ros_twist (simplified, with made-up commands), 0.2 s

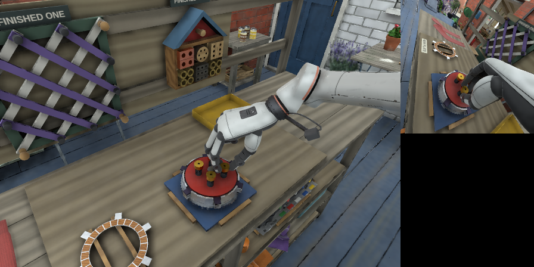R 551 24 124, 10 13 -99, 60 78 16, 16, tips 21 49 176, 34 88 178, 9 83 177, -14 61 80, -31 59 72. Base. Camera 238 390 614, 59 -51 -63, -63 -77 3

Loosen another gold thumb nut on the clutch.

twist: {linear: {x: 0.000, y: 0.000, z: 0.007}, angular: {x: 0.00, y: 0.00, z: 0.00}}
gripper: {position: 0.017}
thumb: {thumb_x: -0.002, thumb_y: -0.025, thumb_z: 0.005}
index: {index_x: 0.002, index_y: 0.017, index_z: 0.005}
middle: {middle_x: -0.001, middle_y: 0.009, middle_z: 0.003}
ring: {ring_x: 0.000, ring_y: 0.000, ring_z: 0.000}
little: {little_x: 0.000, little_y: 0.000, little_z: 0.000}
cmd_vel: {linear: {x: 0.000, y: 0.000}, angular: {z: 0.00}}
